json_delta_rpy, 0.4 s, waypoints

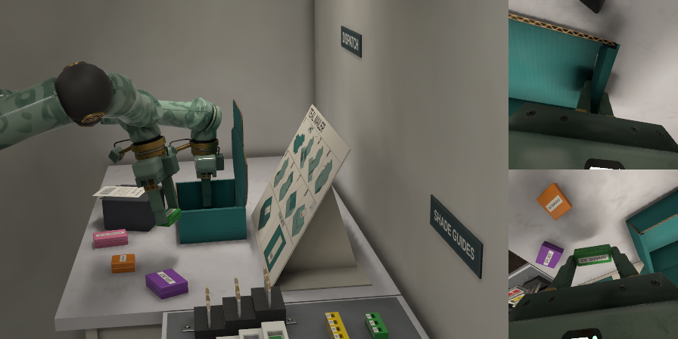R 516 -54 106, 19 -8 -98, 42 91 1, 64. L 640 246 25, 0 1 -100, 9 100 1, 9. Base. Camera 388 -1550 610, 20 94 -27, 98 -21 -3

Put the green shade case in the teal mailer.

{"right": {"position": {"x": 24.7, "y": -2.6, "z": 9.2}, "rotation": {"roll": 0.0, "pitch": 0.2, "yaw": 11.8}, "grip": 0.51}, "left": {"position": {"x": -26.2, "y": -110.4, "z": 0.4}, "rotation": {"roll": -0.1, "pitch": 0.1, "yaw": 0.5}, "grip": 0.07}, "base": {"forward": 0.1, "left": 0.2, "turn_left": 0.0}}
